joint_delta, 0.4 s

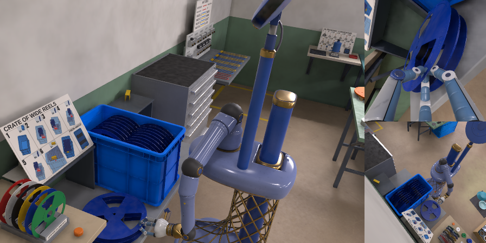R joints -74 113 12 65 -110 85 -5, 339 350 57, 97 0 -25, -25 0 -97, 0, tips 0 -9 145, 5 3 146, -5 3 146. Torso joints 591. Base. Camera -183 1425 1293, 29 -83 -47, -92 -37 10

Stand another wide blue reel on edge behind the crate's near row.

R526370523664509525523552t500533472i461477455m539477452 T501 B500500500
